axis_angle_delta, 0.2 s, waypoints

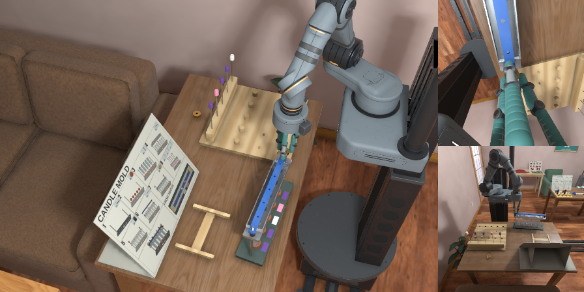R 308 195 197, 0 0 -100, 90 44 0, 28. Base. Camera 241 1234 1498, 16 -60 -78, -97 -25 -1

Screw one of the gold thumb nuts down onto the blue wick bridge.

position: 0.0 0.0 0.0; rotation: 0.00 0.00 -1.00 27.7; gripper: 1.8
base: 0.0 0.0 0.0
